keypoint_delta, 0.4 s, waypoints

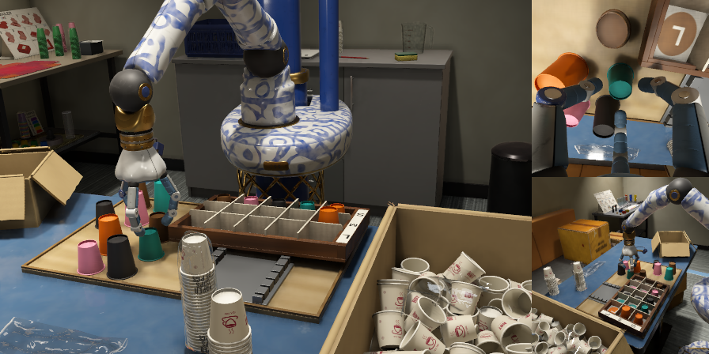R -245 463 1051, 0 100 0, 75 0 -66, 53, tips 0 -34 146, 30 17 147, -30 17 146. Base. Camera 546, -1 34 94, 100 4 0

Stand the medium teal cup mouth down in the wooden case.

R500519500510499491490500508t500507500i493496500m506497500 B500500500
